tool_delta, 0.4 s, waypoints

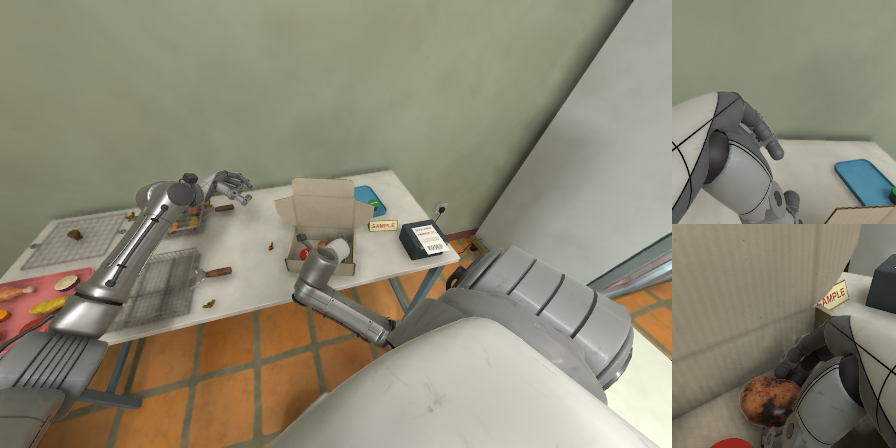R -29 624 479, -34 81 48, 81 0 58, 49, tips 13 18 134, 26 84 135, 7 81 135, -11 47 60. L -265 435 559, 79 57 22, 21 7 -97, 21, tips 15 -25 122, 17 -77 123, 7 -47 80, -11 -44 71. Base. Head -39 46. Camera 647, 0 72 69, 100 0 0

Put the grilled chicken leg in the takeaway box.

R500500500500500500515t499494500i500506500m500512501r500497507 L500500500t500500500i500500500m500500501r499500500 B500500500 E501500
